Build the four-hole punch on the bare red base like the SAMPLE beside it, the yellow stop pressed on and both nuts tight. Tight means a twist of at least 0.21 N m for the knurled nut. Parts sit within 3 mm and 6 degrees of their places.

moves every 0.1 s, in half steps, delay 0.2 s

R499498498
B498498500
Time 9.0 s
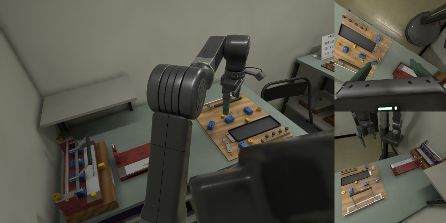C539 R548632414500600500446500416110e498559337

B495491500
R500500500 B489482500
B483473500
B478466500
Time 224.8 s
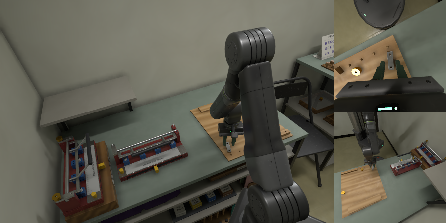C539 R554704427500600500400500499030e547563386

hold
hold
R499498498
hold
R499500498
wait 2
R501512498
R501524498
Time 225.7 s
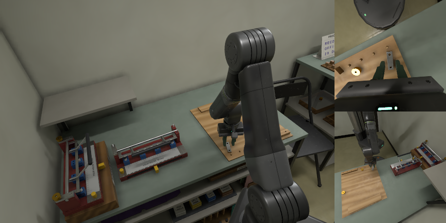C539 R554704427500600500400500499030e547563386

R500528500
R498522499
R499512498
hold
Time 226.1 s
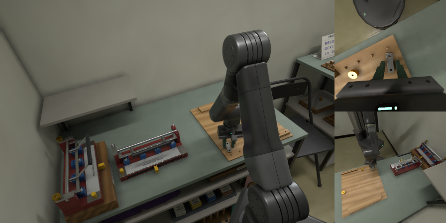C539 R554709427500600500400500499030e546565389

hold
R501498498500500500470
hold
hold
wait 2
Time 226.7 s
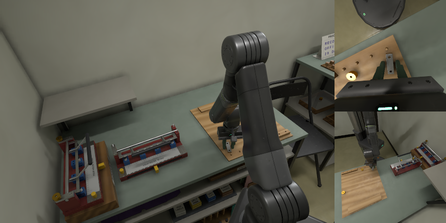C539 R554710427500600500400500499030e545566391

hold
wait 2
R494478500
R483458501
R462446508500496500500
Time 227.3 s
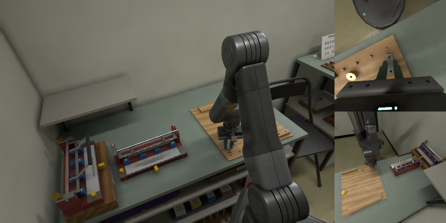C539 R554710427500600500400500499017e545566391

R437444515500490500500
R415444520500486500500
R399448524500482500500
R392450526500480500500
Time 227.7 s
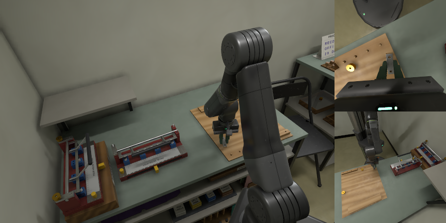C539 R546700429500600500400500496017e543561382

R391450528499478502500
R392448526499478502500
R392450526500478500500
R394452525500480500500
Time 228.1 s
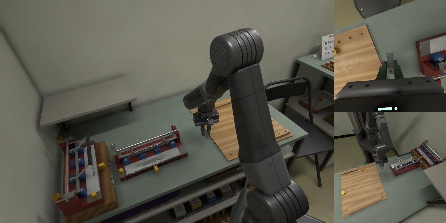C539 R523689435500600500402500482017e535560376

R401456525499482502500
R412468522501486502500
R428484516502492501500
R451504510500496500500
